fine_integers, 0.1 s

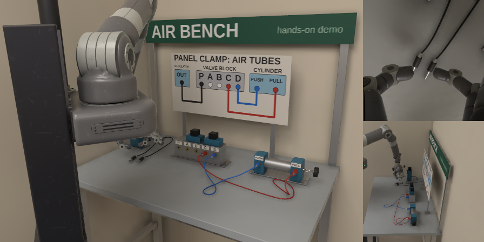R 218 547 57, 13 -6 -99, 93 -35 14, 33, tips 0 -29 158, 30 122 159, 0 27 160, -30 125 157. Base. Camera -45 -841 577, 32 91 -28, 94 -34 -3
21753,54657,5667,24836,17188,1137,3269,0,-2932,15775,3034,12219,15927,0,2666,16008,-3034,12453,15712,0,0,0

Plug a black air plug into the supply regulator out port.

21424,54959,4941,25115,16890,1175,3274,0,-2921,15783,3034,12472,15682,0,2674,16000,-3034,12484,15737,2,1,1
